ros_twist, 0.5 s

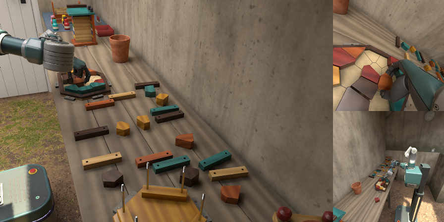R 430 -94 43, -1 0 -100, 92 -38 -1, 45, tips 16 15 125, 24 75 125, 6 75 125, -10 43 56, -22 42 51. Base. Camera 204 -1328 625, 43 73 -52, 88 -48 5

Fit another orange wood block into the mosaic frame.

twist: {linear: {x: 0.000, y: 0.001, z: 0.000}, angular: {x: 0.00, y: -0.01, z: -0.03}}
gripper: {position: 0.048}
thumb: {thumb_x: 0.000, thumb_y: -0.025, thumb_z: 0.003}
index: {index_x: 0.003, index_y: 0.014, index_z: 0.001}
middle: {middle_x: 0.001, middle_y: 0.014, middle_z: 0.003}
ring: {ring_x: 0.000, ring_y: 0.000, ring_z: 0.000}
little: {little_x: 0.000, little_y: 0.000, little_z: 0.000}
cmd_vel: {linear: {x: 0.000, y: 0.000}, angular: {z: 0.000}}
